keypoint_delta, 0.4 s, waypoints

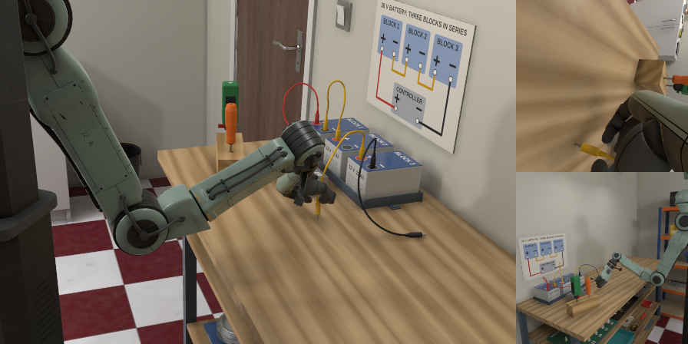R 162 639 1296, 66 65 39, -68 30 67, 14, tips 22 33 129, 23 79 131, 8 53 89, -13 49 79. Base. Camera 1530, 2 40 91, 100 -4 0

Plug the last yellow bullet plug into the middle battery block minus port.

R506516502503497496497500502t500500501i500500500m500499500r500500500 B500500500
